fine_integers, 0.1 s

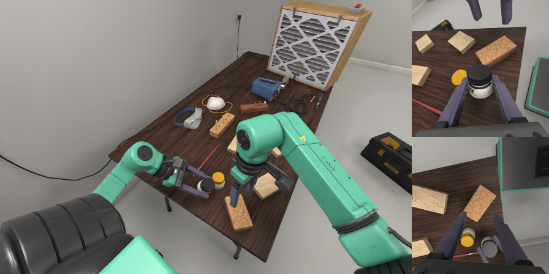R 383 148 124, 0 0 -100, -98 18 0, 54. L 369 263 67, 49 -58 -65, -86 -47 -22, 45. Camera 116 55 606, 55 46 -70, 64 -77 0
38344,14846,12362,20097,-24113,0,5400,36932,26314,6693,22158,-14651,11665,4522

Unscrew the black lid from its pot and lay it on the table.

38340,14854,12363,20101,-24115,-4,5400,37179,23598,6436,21747,-12834,12815,3522
